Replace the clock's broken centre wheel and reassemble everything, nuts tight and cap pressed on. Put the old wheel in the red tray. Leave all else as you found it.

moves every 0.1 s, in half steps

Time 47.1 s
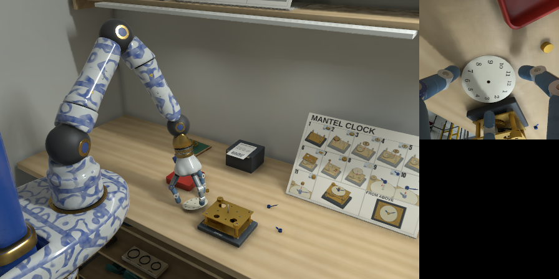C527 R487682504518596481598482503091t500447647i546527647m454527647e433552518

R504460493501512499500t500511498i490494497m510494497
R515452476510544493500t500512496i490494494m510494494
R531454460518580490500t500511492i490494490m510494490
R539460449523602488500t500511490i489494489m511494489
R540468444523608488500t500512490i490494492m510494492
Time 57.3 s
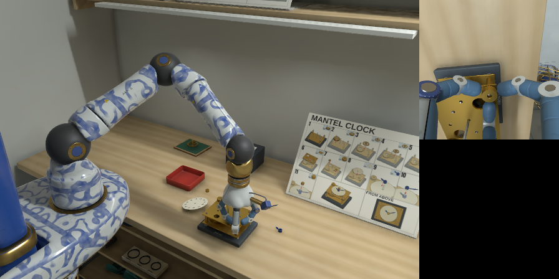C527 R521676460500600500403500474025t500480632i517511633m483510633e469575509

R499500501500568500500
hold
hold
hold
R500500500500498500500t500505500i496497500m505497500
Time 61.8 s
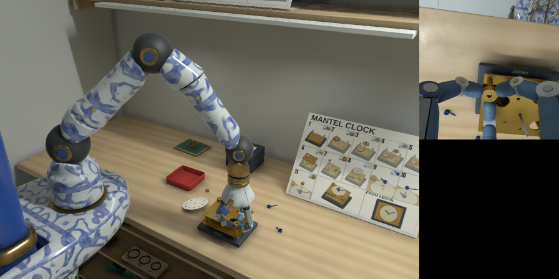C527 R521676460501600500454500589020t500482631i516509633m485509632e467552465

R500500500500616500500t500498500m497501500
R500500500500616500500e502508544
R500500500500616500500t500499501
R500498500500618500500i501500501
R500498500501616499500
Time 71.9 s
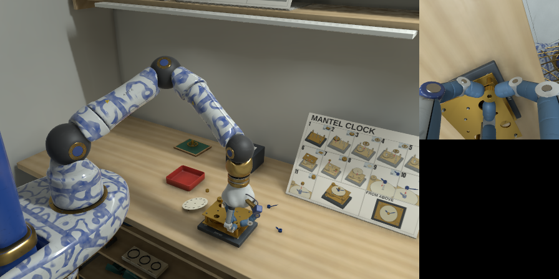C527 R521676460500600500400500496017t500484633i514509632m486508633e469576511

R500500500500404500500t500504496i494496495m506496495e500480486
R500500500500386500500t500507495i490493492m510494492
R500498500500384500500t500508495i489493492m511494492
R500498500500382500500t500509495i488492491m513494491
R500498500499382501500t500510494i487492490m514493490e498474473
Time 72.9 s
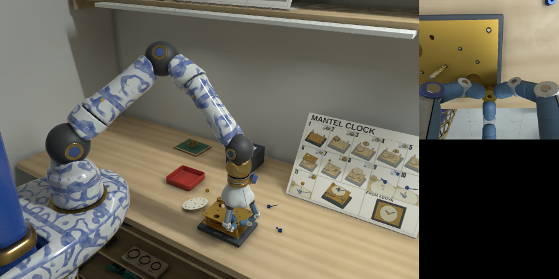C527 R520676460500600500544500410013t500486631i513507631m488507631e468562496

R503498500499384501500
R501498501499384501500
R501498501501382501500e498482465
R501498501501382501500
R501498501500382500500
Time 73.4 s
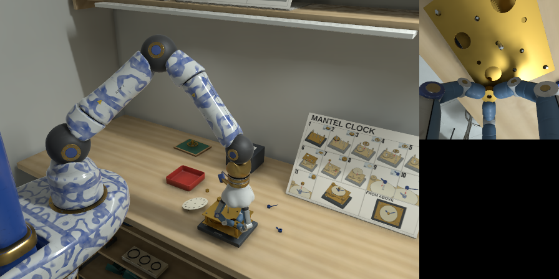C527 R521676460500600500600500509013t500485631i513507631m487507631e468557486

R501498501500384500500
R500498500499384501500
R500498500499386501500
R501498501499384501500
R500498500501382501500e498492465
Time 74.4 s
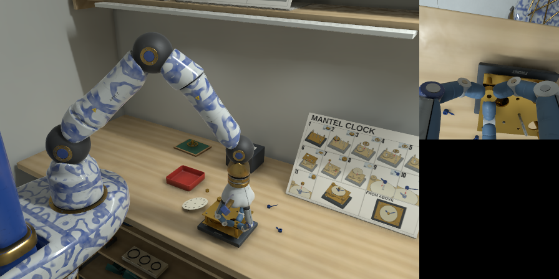C527 R521676460500600500444500583013t500485631i513507631m488507631e467552465

R500498500500432500500
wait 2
Rt500506496i490495494m508495494
Ri491495494
Rm507495494
Rt500503498i495498497m504497497
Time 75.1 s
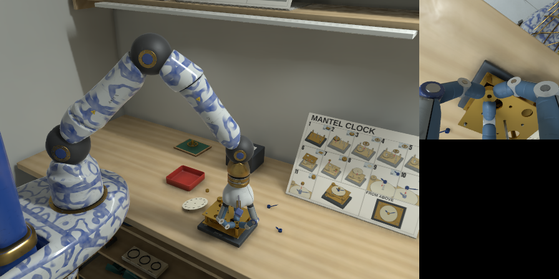C527 R521676460500600500416500554013t500485631i513507631m488507631e467551462

R500500500500502500500t500501500i499500500m501500500
R500500500500506500500t500499500i501500500m499500500
R500498500500510500500t500498500i501500500m499501500
R500500500500536500500t500497499i502501499m498501499
R500500500500578500500i502501499m498501499
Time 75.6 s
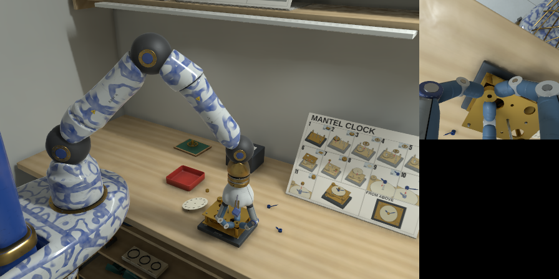C527 R521676460500600500424500564018t500483631i515508632m486509632e467551463

R500500500500608500500t500498500i502502500e502504541
R500500500500616500500i501501500
R500500500500616500500t500499501i500501501m498501501
R500500500500616500500t500499501i501501501
R499500501500618500500t500499501
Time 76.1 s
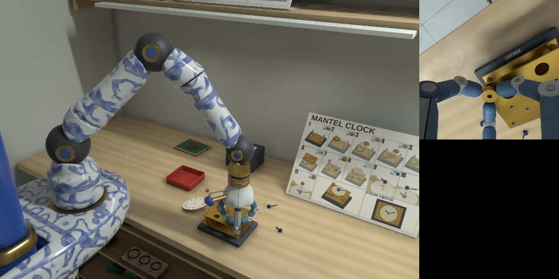C527 R521676460500600500518500598023t500481632i517510632m484510632e467553473

R500498500500616500500t500499501m499500501
R500500500500616500500e503512545
R500500500500616500500
R500500500499618499500
R499500499499618499500
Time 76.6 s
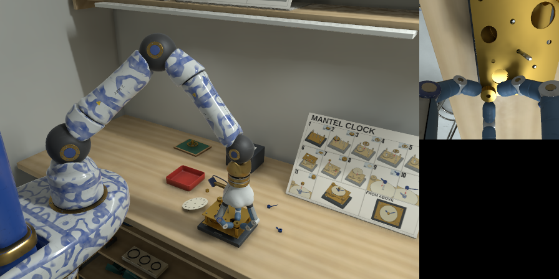C527 R521676460500600500596500528024t500480633i518510632m482510633e468556484

R500500500500614500500
R500500500500616500500
R500500500501618499500
R497500500501618499500e500524542
R500500500500614500500
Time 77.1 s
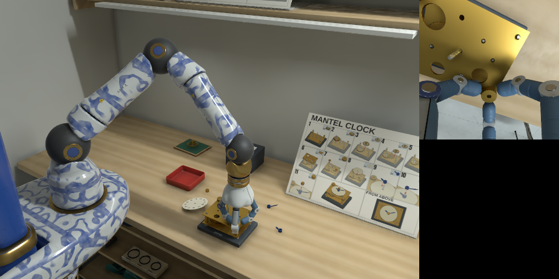C527 R520676460500600501569501428024t500480633i518510632m482510633e468561494

R501500501499616499500
R500500500499616499500
R499500499500616500500
R500500500500614500500
R500500500500616500500
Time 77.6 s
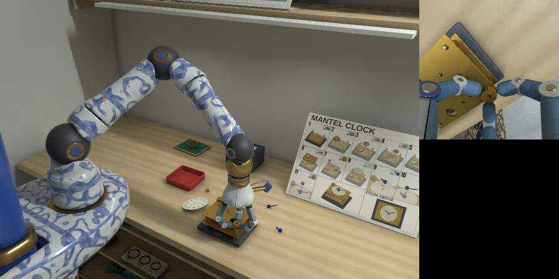C527 R521676460500600500468500405024t500480633i518510632m482510633e468568503

R500500500499618499500e500532531
R500500500499618499500
R500500500500616500500
R499500499501616499500e502530524
R499500499500592500500
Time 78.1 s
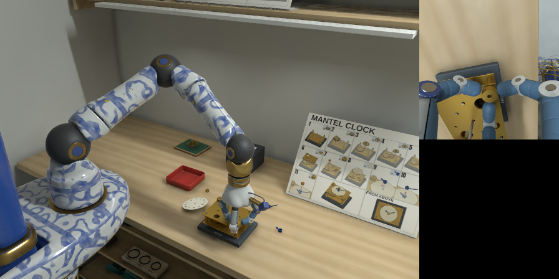C527 R521676460500600500401500485024t500480633i518510632m482510633e469576510

R500500500500544500500
hold
hold
hold
R500500500500498500500t500505500i496498501m504498500
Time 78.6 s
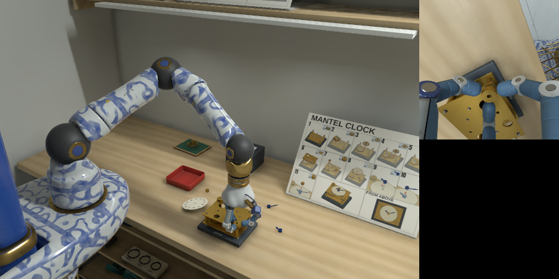C527 R521676460500600500400500504024t500480633i518510632m482510633e469578511

R500500500500496500500
R500500500500492500500t500505500i496498500m504498500
R500500500500480500500t500501499i498499499m502499499
R499500501500442500500t500505496i492495494m508495494
R499498501500404500500t500510493i486492489m514492489
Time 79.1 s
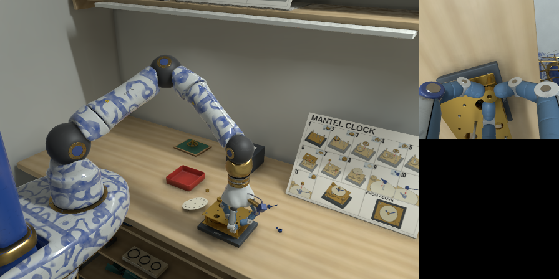C527 R521676460500600500404500472014t500485632i513508632m487507631e469576510

R500498500500388500500t500512492i484490487m515491488e498476482
R500496500500386500500i485491488m514492489
R500496500499382501500t500510493i486492489
R500496500500384500500i486492489m513492490
R500496500500384500500t500509494i487493490m512493491
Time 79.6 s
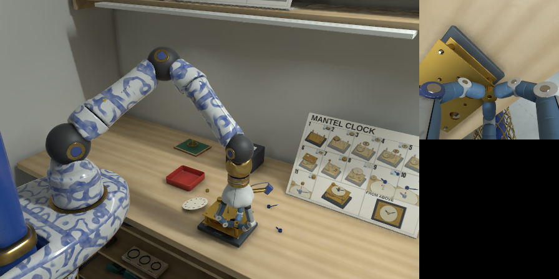C527 R521676460500600500479500402013t500486632i513508632m488507631e468568504

R500496500500382500500t500508494i488493491e498474470
R500496500500382500500i489493491m511494492
R500496500500386500500t500507495i489493492
R500496500501384501500m510494492
R501496501500382503500i490494492m510494493
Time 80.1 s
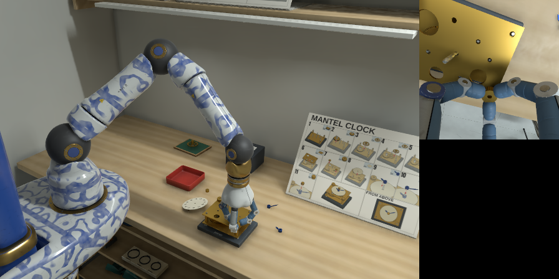C527 R521676460500600500577500437013t500486632i513507632m488507631e468561494

R501496501500384500500e497480469
R500498500500382500500
R500500500500382500500
R500500500499384501500t500508495i489494492m511493492
R500498500499386501500
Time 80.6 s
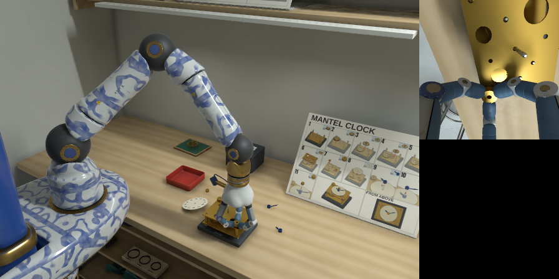C527 R521676460500600500595500530013t500486632i513507631m488507631e468556484

R501498501501384501500
R500500500501384501500
R500498500500384500500e498490467
R500498500499386501500
R500500500499384501500
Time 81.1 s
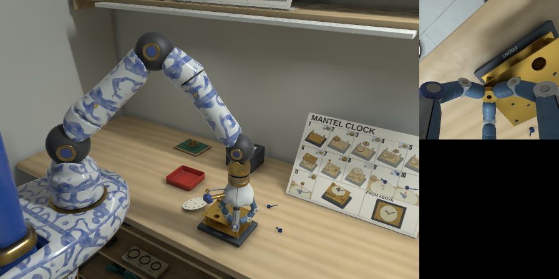C527 R521675460500600500507500600013t500486632i513507631m488507631e467553474

R500500500500384500500
R500498500500382500500
R500498500500384500500
R500500500500392500500
R500500500500432500500
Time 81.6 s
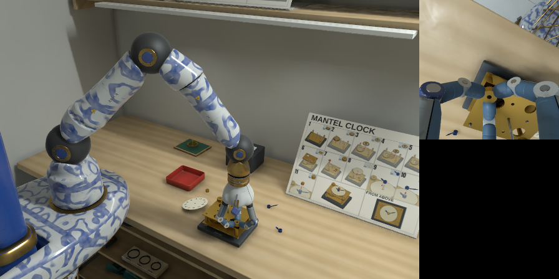C527 R521675460500600500418500557013t500486632i513507631m488507631e467551463

R500498500500476500500
hold
hold
R500488500
R501476504500506500500
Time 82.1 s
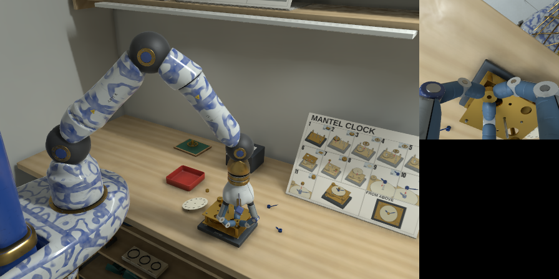C527 R521673460500600500416500554013t500486632i513507631m488507631e466551462

R506468523500524500500
R512470545500546500500e489492545
R519480572500574500500
R525494595500596500500
R526508602500604500500
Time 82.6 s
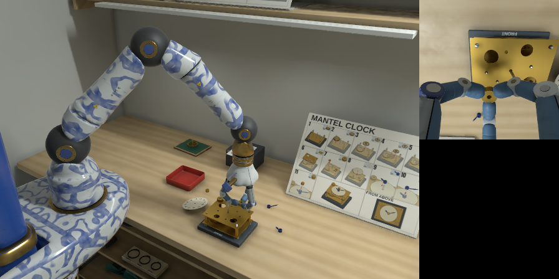C527 R525669478500600500463500593013t500486632i513507631m488507631e464550475

R528516603500606500500
R526520602499604499500
R528524600500604497500
R526528599500604497500
R526530599500604497500
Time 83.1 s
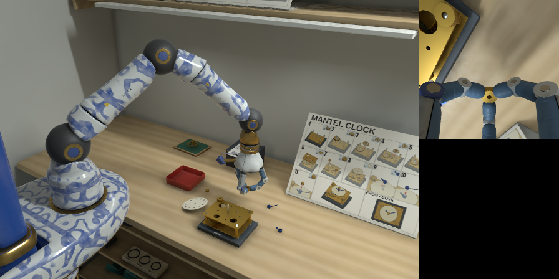C527 R532675505499600498556502583013t500486632i513507631m488507631e467562498

R526532599500602497500e501566579
R525536597501602496500e499574575
R525540592501598496500
R523542585501590496500
R518542565501568496500m510492492
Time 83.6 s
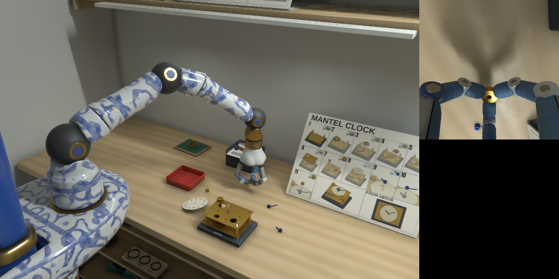C527 R538686530499600498600501509013t500486632i513507631m488507631e468583516

R512538539500542497500
R507532518501522499500
R504526504
R501514499
R500502497501500499500
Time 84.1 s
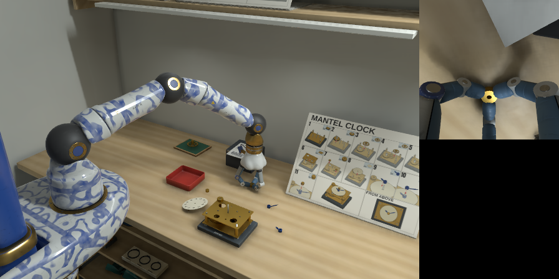C527 R539692534500600498600500495013t500485632i513507631m487507631e469591518

hold
hold
Rt500507496i491495495m508494494
R500502500t500502498i497498498m503498498
Rt500499500i501500500m499500500
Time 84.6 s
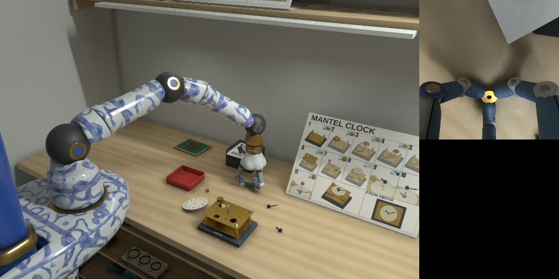C527 R539692533500600498600500495014t500485631i513507631m487507632e469591518

Rt500498500i501501500m499501500
Rt500498500i502501500m499501500
Rt500497500i502501500m498501500
R500500500t500496500i503502500m497502499
Ri504502501m497502500
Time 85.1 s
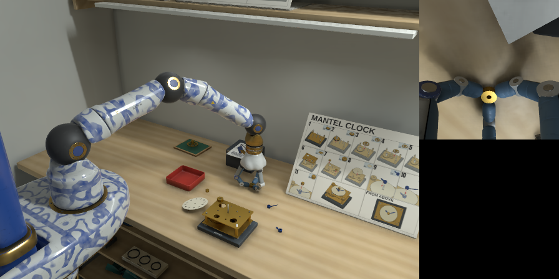C527 R539692533500600498600500495021t500481631i516509631m484509631e469591518

Rt500497501m498501500
hold
R500498500
R500480500500502500500
R496460496500510500500t500501500
R484452479500542500500t500501500i499500500
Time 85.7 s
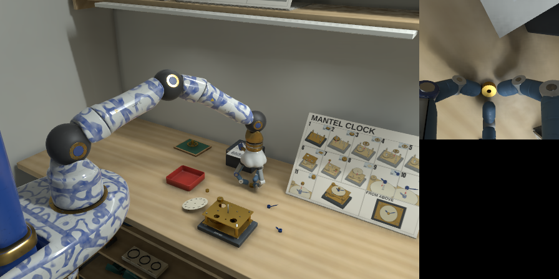C527 R539688533500600498600500492025t500479632i518510632m483510631e468588518

R473452462501576499500t500500501m499501501
R464456451501598499500i500500501
R460462447500608500500e459458516
R460468447500610500500
R461470448499608499500
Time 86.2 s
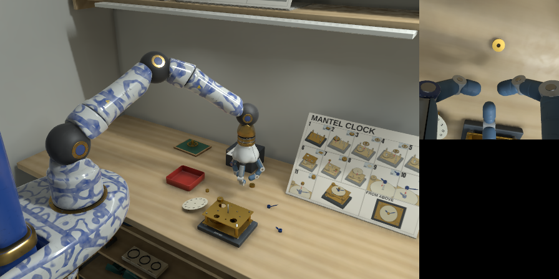C527 R530677521500600500557499418026t500479633i518510633m482510632e458575520

R461474445500608500500
R461476445500610500500
R461476445500610500500e469486514
R460478447500610500500
R460482447500610500500
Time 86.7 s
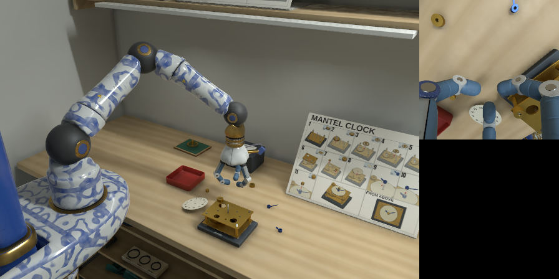C527 R519670506501600500459500409026t500479633i518510633m482511632e450568523

R461484448500608500500
R463488449499606501500
R464494451500600503500e489508514
R471504461499578501500
R481510473500554500500
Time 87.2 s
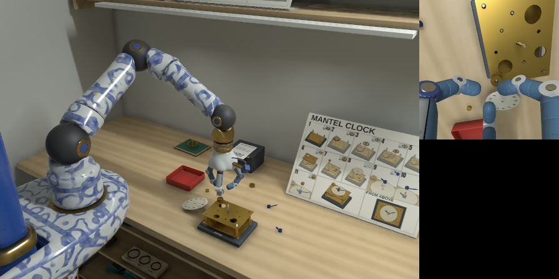C527 R510668492500600500402500478026t500479633i518510633m482511632e446568526

R490508487500528500500
hold
R500500500
hold
R500502500
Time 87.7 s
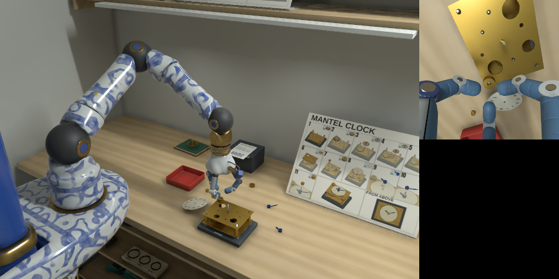C527 R509669491500600500400500490026t500479633i518510633m482510632e446569526

R500514500
R500528500
R500532500
R500528500
R500518500
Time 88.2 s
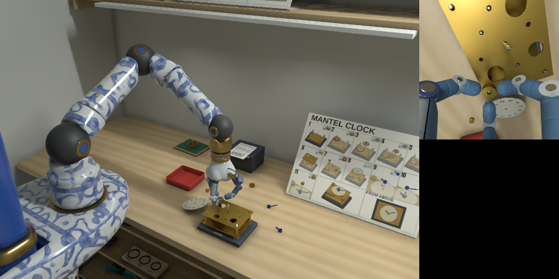C527 R509676491500600500401500490026t500479633i518510633m482510632e448572526

hold
hold
hold
Rt500505500i495498500m504498501
hold
Rt500505500i495498500m504497500
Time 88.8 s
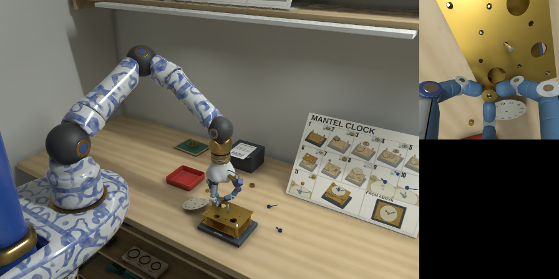C527 R509676491500600500401500490022t500482633i516509633m484510633e449572526

Rt500501499i498499499m502498499
Rt500505496i492495494m507495494
Rt500508494i488493491m512493491
R500498500500496500500t500508495i488493491
R500498500500492500500
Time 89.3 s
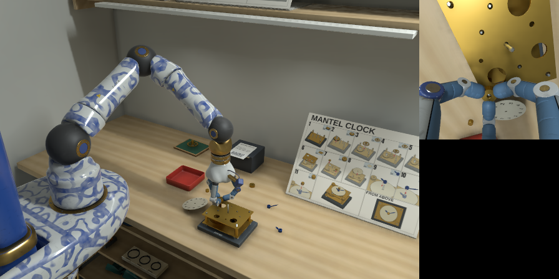C527 R509677491500600500401500489014t500485631i513507632m487507631e449572526

R500498500500482500500i489494492m510495493
R500498500500472500500
R500498500499448501500i490493493m510496494e501492493
R500498500499416501500t500506496i491493493m509496494
R500498500500394500500
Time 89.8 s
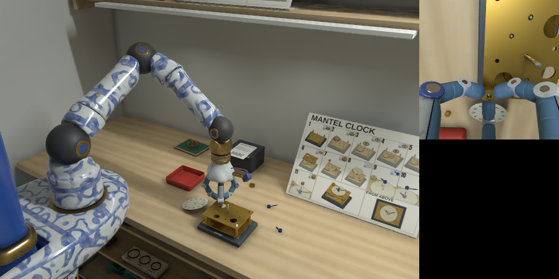C527 R509676491500600500419500441013t500485631i513508632m487507631e449570524

R500498500500386500500t500507495i489492491m511495492e505472474
R500498500500384500500t500508494i488492490m512494491
R500498500500386500500t500509494i487491490m513494491
R500498500501384501500
R500498500499386501500e510476470
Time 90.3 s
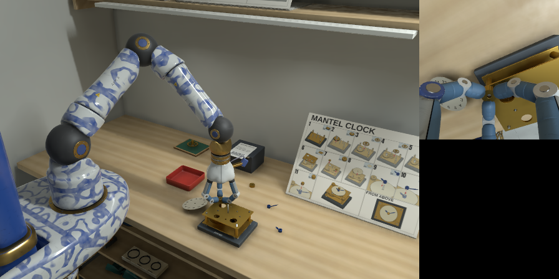C527 R509676491500600500514500401013t500486631i512508632m487507631e452561516

R500498500500386500500
R500498500500384500500
R500498500500384500500
R500498500499386501500t500508495i488491491m513495492e508482466
R500498500499386501500
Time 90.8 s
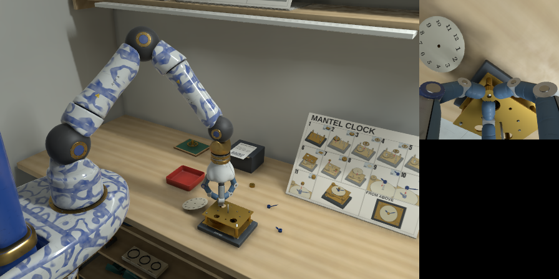C527 R509676491500600500589500455013t500485631i512508632m487507631e454555506

R500498500501386501500
R500500500501388501500
R500500500500386500500t500507495i490492491m512496492e510488467
R500500500499386501500
R501500501499386501500t500507496i490492492m511496493
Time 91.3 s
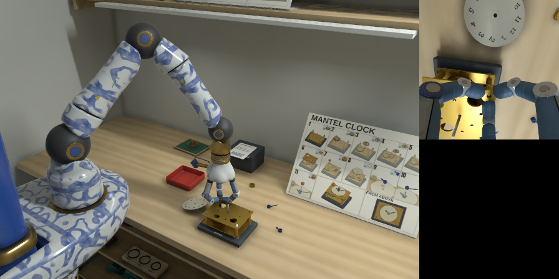C527 R509676491500600500576500565013t500485631i513507632m487507631e457551497

R500500500500386500500
R500500500500386500500t500508495i489492491m511496492
R500500500499386501500
R500500500499386501500
R500498500501388501500
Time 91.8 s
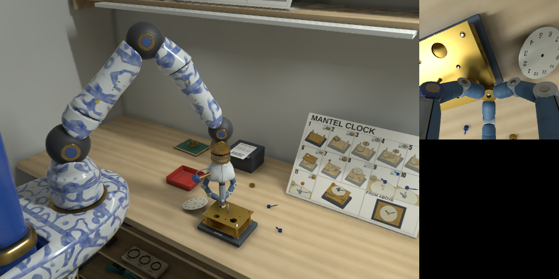C527 R509676491500600500479500598013t500485631i513507632m487507631e459549486

R500500500501386501500m512496492e508498466
R501500499500386500500
R501500501500388500500
R501500501500414500500m512495492
R501500499500458500500
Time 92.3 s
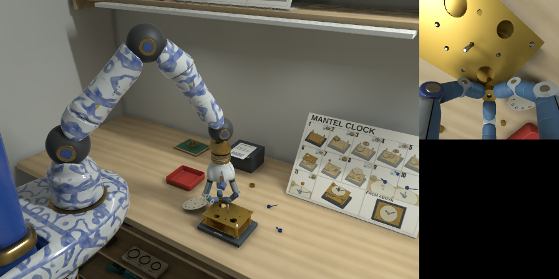C527 R509676491500600500409500542013t500485631i513507632m488507631e462548477

hold
hold
R501500501500504500500t500506496i491493493m509496494
R501500501500506500500t500502499i497497498m503499498
R500500500500510500500t500499500i500501500m499500500
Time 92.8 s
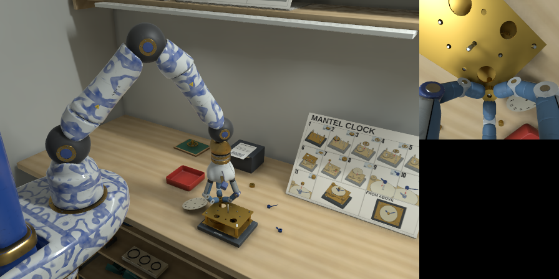C527 R509676491500600500409500542014t500485632i514508632m487508632e462548477

R500500500500522500500t500498500i501501500m499501500
R500500500500558500500t500498500i501501500m498501500
R500500500500596500500t500498500i502501500m498501500
R500500500500614500500t500497500m497501500
R500500500500618500500t500498500m498501500
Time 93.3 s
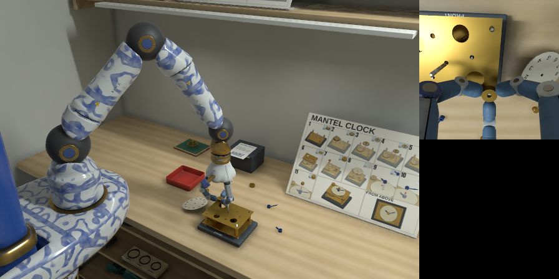C527 R509676491500600500452500588020t500482632i516509632m485509632e460548482

R500498500500616500500t500498500i501501500e489504543
R500498500500614500500i501501500m499500500
R500500500500616500500t500499501m499500501
R500500500500616500500
R500500500500616500500i501500500
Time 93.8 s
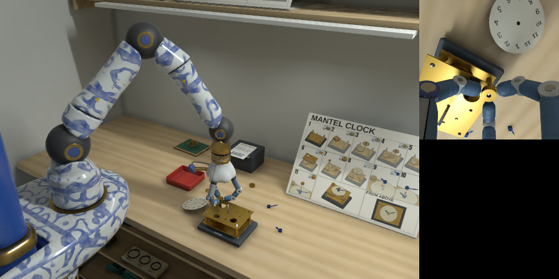C527 R509676491500600500556500583024t500480632i517510632m483510633e458550492

R500500500500616500500
R500500500500616500500e488514544
R500500500499616499500
R500500500499616499500
R499500499501614499500
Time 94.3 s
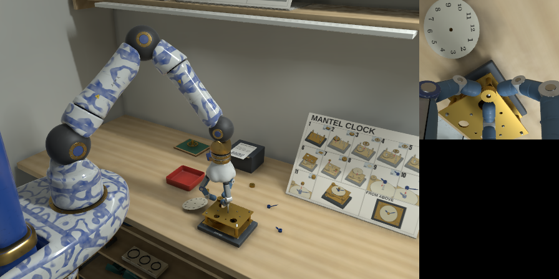C527 R509676491500600500597500478025t500480633i518510632m483510633e455554503

R499500499501616499500
R500500500500616500500
R500500500500616500500e489526545
R500500500500616500500
R500500500499616499500
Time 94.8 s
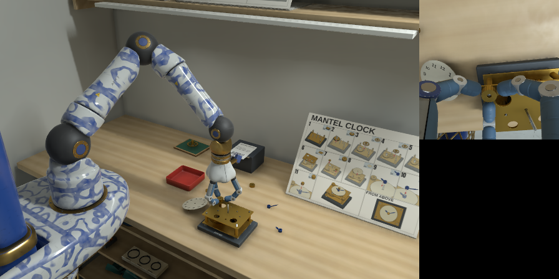C527 R509676491500600500525500403025t500480633i518510632m483510633e452560514

R500500500499616499500
R499500499500616500500
R500500500500616500500
R500500500499618499500
R500500500499616499500e489532531
